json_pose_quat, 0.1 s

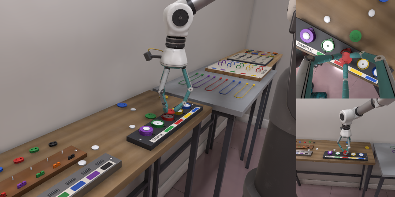R 380 -344 53, 0 0 -100, -2 -100 0, 27, tips 0 -18 198, 17 10 198, -19 10 198. Base. Camera 21 337 374, 51 -78 -35, -82 -56 6
{"arm": {"position": [0.380, -0.344, 0.053], "rotation": [0.001, -1.000, 0.008, 0.000], "gripper": 0.027, "thumb": [0.000, -0.018, 0.198], "index": [0.017, 0.010, 0.198], "middle": [-0.019, 0.010, 0.198]}, "base": [0.000, 0.000, 0.000]}

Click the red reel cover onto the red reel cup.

{"arm": {"position": [0.381, -0.345, 0.051], "rotation": [0.000, -1.000, 0.008, 0.000], "gripper": 0.012, "thumb": [0.000, -0.008, 0.195], "index": [0.002, 0.002, 0.193], "middle": [-0.004, 0.002, 0.193]}}
